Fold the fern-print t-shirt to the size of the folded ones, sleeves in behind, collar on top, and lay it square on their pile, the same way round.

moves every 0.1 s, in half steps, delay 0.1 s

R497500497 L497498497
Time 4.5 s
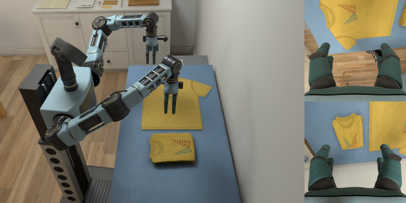C544 R517742502500600500514500599111t519434631i519566631m481566631r481434631e458705455 L494741600500600500486500401112t519566631i519434631m481434631r481566631e422705621

B500502500
B500508502
B500517503
B500525505
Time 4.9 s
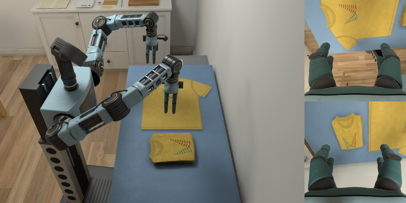C544 R517742504500600500514500599111t519434631i519566631m481566631r481434631e458705457 L494741602500600500487500401112t519566631i519434631m481434631r481566631e422705622

B500533506
B500540508
B499546509
R496498499 B499550510
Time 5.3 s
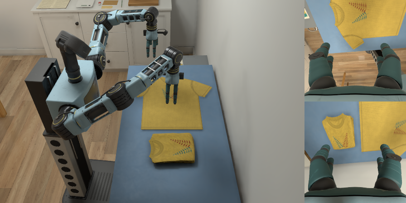C544 R519742522500600500511500599111t519434631i519566631m481566631r481434631e461705472 L494741619500600500489500401112t519566631i519434631m481434631r481566631e422705636

B499554510
B499557511
B499558512
B500558512
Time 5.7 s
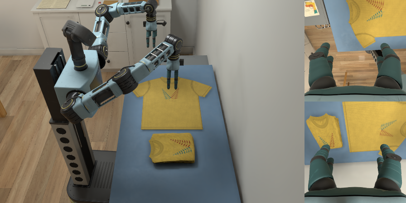C544 R521742550500600500508500600111t519434631i519566631m481566631r481434631e464705497 L492741647500600500492500400112t519566631i519434631m481434631r481566631e420705660

L497498497 B500558511
B499556510
B499552510
B500547509
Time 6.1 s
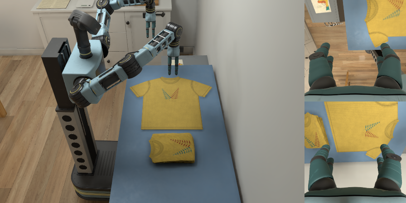C544 R523742579500600500505500600111t519434631i519566631m481566631r481434631e468705524 L491742675500600500495500400112t519566631i519434631m481434631r481566631e418705686

B500542508
B500535507
B500528506
B500520504
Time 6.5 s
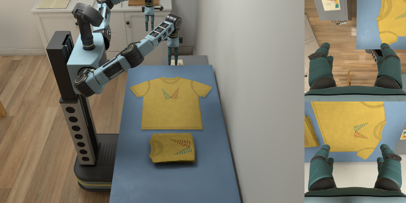C544 R523742597500600499503501600111t519434631i519566631m481566631r481434631e470705544 L489742692500600500497500400112t519566631i519434631m481434631r481566631e416705705

B500512502
hold
hold
hold
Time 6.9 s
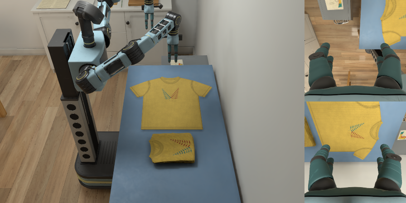C544 R523742604500600500502500600111t519434631i519566631m481566631r481434631e470705550 L488741699500600500498500400112t519566631i519434631m481434631r481566631e415705711

hold
hold
hold
hold
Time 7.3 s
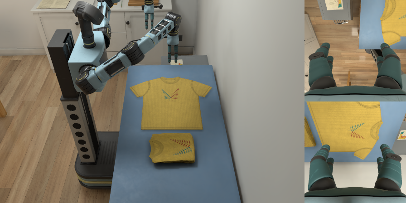C544 R523742604500600500502500600111t519434631i519566631m481566631r481434631e470705551 L488741699500600500498500400112t519566631i519434631m481434631r481566631e415705711

hold
hold
L497500500500498500500
L498508506496492499500
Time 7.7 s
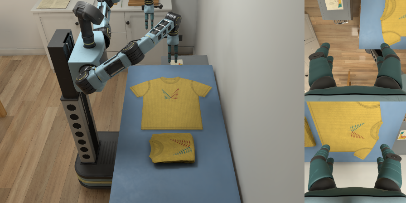C544 R523742603500600500502500600111t519434631i519566631m481566631r481434631e470705551 L488741698500600500498500400112t519566631i519434631m481434631r481566631e415705711

L498520514490480497500
L500536521483466499500
L505554522476454498500e498562522
L514574517470446501500e508584525
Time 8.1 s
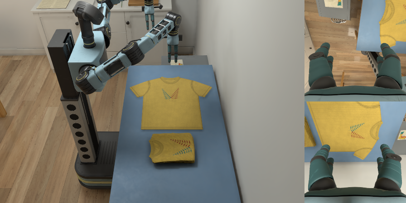C544 R523742604500600500502500600111t519434631i519566631m481566631r481434631e470705551 L489746701501600493512493401112t519566631i519434631m481434631r481566631e414709712

L526590501466442506500e519598524
L542602478464440512500e539604519
L558608447466442519500
L573606415471446522500e586602497
